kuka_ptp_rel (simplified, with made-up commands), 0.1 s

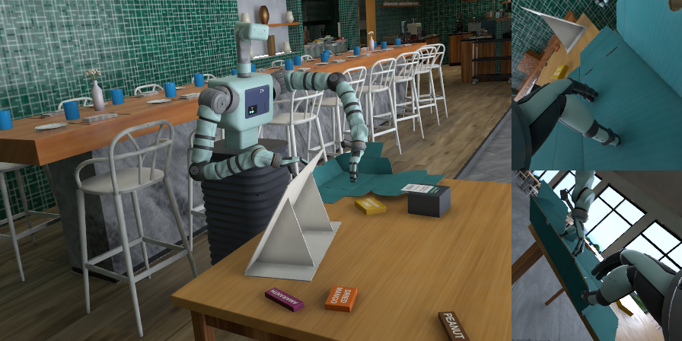R joints -5 21 -11 125 51 -48 -8, 414 -149 68, 45 29 -85, 70 47 53, 32, tips 13 17 105, 17 62 105, 4 61 105. L joints 96 28 -130 69 7 22 80, 544 46 14, 2 -1 -100, -28 96 -2, 74, tips 12 4 104, 18 -84 106, 4 -81 105. Torso joints 251. Base. Camera 1487 -1826 642, -60 76 -26, 80 60 -10

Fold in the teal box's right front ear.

R: PTP_REL {A1 3.15, A2 3.16, A3 -1.15, A4 -2.38, A5 4.86, A6 0.55, A7 -1.95}
R: GRIP(25.6)
L: PTP_REL {A1 0.04, A2 0.05, A3 0.01, A4 0.09, A5 0.01, A6 -0.05, A7 0.00}
L: GRIP(77.8)
